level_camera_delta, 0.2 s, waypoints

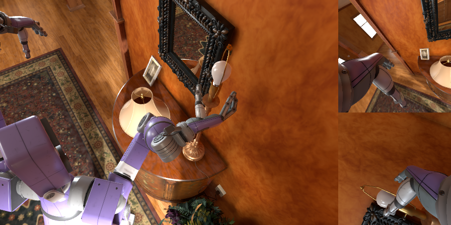R 159 556 394, 25 -26 93, 97 0 -26, 91, tips 15 -6 124, 21 98 126, 4 101 125, -12 101 121. L -475 611 638, 0 100 0, -20 0 -98, 96, tips 15 12 123, 21 -106 124, 4 -106 125, -13 -107 122. Camera 1246, 3 87 50, 100 -3 0

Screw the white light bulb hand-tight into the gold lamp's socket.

R508493526500494500491t500505500i500494499m500495500r500495500 L500500500
